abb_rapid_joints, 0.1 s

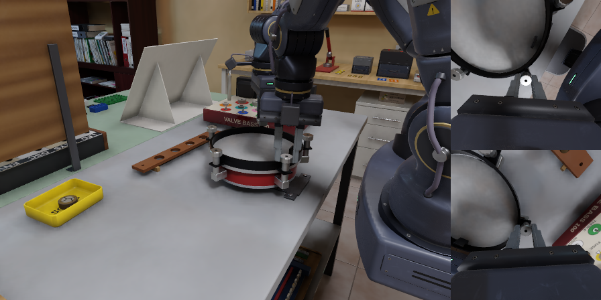R joints 12 44 41 101 -52 65 -163, 457 -105 105, 0 0 -100, 59 -81 0, 23. L joints -29 24 -1 126 -26 42 156, 320 83 106, 0 0 -100, -96 -30 1, 23. Torso joints 497. Base. Camera 142 644 369, 45 -80 -40, -87 -50 1
T_ROB_R: MoveAbsJ [12.3,43.5,40.7,100.9,-52.0,64.6,-162.6], vmax, fine, tool0;
T_ROB_R: g_MoveTo 23.1;
T_ROB_L: MoveAbsJ [-28.8,24.4,-1.0,126.1,-25.8,42.1,156.2], vmax, fine, tool0;
T_ROB_L: g_MoveTo 23.1;
Set_torso [497.5];
Set_base [0.0,0.0,0.0];

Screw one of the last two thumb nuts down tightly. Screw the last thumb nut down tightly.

T_ROB_R: MoveAbsJ [8.7,41.5,35.1,101.0,-48.3,62.1,-137.2], vmax, fine, tool0;
T_ROB_R: g_MoveTo 14.1;
T_ROB_L: MoveAbsJ [-23.7,24.6,4.9,126.0,-28.9,43.3,131.2], vmax, fine, tool0;
T_ROB_L: g_MoveTo 14.1;
